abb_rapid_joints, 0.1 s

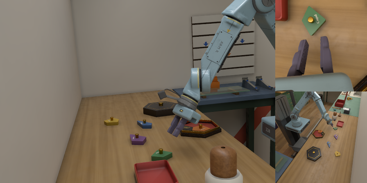R joints -23 36 -15 114 124 14 51, 626 124 78, 59 16 -79, 25 -97 0, 24. Torso joints 490. Camera 827 1020 404, -10 -97 -20, -99 12 -7
MoveAbsJ [-23.2,36.3,-15.4,114.3,124.1,14.3,50.6], vmax, fine, tool0;
g_MoveTo 24.4;
Set_torso [490.4];

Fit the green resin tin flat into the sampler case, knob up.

MoveAbsJ [-26.0,38.8,-16.0,110.1,128.9,9.5,54.8], vmax, fine, tool0;
